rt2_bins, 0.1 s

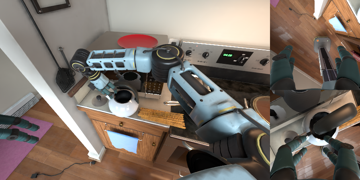R 556 -129 158, 3 -34 -94, -92 -37 10, 44, tips 19 -30 132, 19 30 131, -19 30 131, -19 -30 131. L 368 190 298, 0 0 -100, 0 -100 0, 112, tips 19 66 131, 19 -66 131, -19 -66 131, -19 66 131. Camera 126 -41 578, 62 -36 -70, -50 -87 0

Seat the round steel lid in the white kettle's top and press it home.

0 137 144 130 129 125 152 152 128 128 128 128 128 128 128 128 128 128 128 128 128 128 128 128 128 128 0 128 128 128 128 128 128 128 128 128 128 128 128
